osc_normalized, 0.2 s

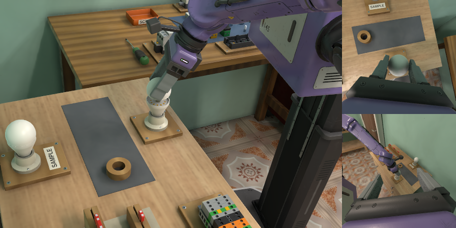R 366 -68 431, 43 76 -48, 90 -36 24, 94. L 486 131 125, 44 -9 -90, -19 -98 0, 53. Camera 682 852 626, -25 -75 -61, -97 25 9

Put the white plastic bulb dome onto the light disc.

[0.000, 0.000, 0.000, 0.000, 0.000, 0.000, -1.00, 0.002, 0.000, -0.039, 0.000, 0.000, 0.000, -0.07]
